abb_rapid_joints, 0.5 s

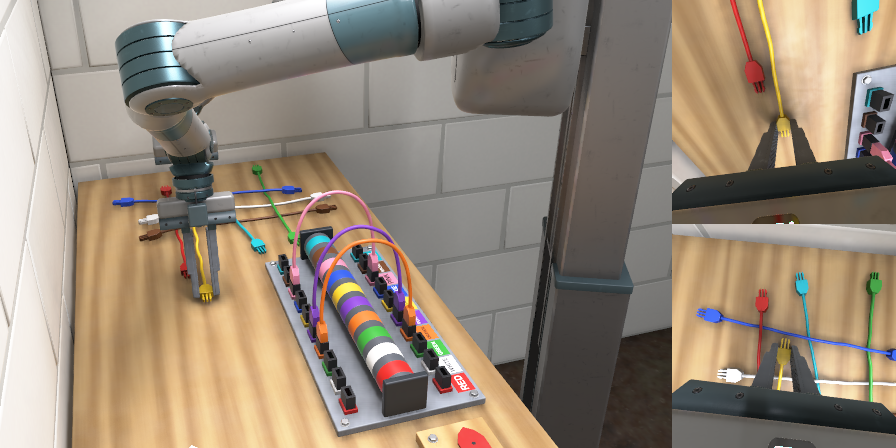R joints 71 22 -101 75 61 -79 -50, 686 -203 26, 12 -29 -95, -93 -37 0, 23. L joints 82 17 -124 91 83 -69 11, 540 141 19, -10 24 -97, -92 -39 0, 23. Torso joints 893. Base. Camera 137 1168 710, 14 -87 -46, -99 -16 -1
T_ROB_R: MoveAbsJ [70.8,22.0,-101.2,74.6,61.3,-78.8,-50.3], vmax, fine, tool0;
T_ROB_R: g_MoveTo 23.0;
T_ROB_L: MoveAbsJ [82.0,17.2,-123.8,91.2,82.8,-68.9,11.4], vmax, fine, tool0;
T_ROB_L: g_MoveTo 22.9;
Set_torso [893.5];
Set_base [0.0,0.0,0.0];

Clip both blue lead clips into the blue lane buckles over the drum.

T_ROB_R: MoveAbsJ [70.5,16.9,-101.5,79.7,60.0,-82.7,-44.5], vmax, fine, tool0;
T_ROB_R: g_MoveTo 0.0;
T_ROB_L: MoveAbsJ [82.2,27.4,-125.6,103.5,76.9,-68.5,18.3], vmax, fine, tool0;
T_ROB_L: g_MoveTo 0.0;
Set_base [-0.1,0.1,0.0];
